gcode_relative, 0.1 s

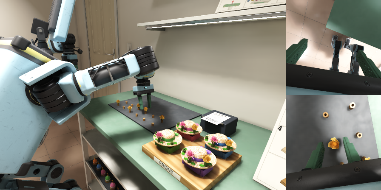R 555 -251 51, -8 -26 -96, -97 25 1, 42. L 366 215 205, 0 0 -100, 0 -100 0, 110. Base. Camera -104 -849 407, 69 65 -31, 68 -73 0

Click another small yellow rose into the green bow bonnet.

T1 G91 G1 X-0.1 Y1.0 Z-3.3
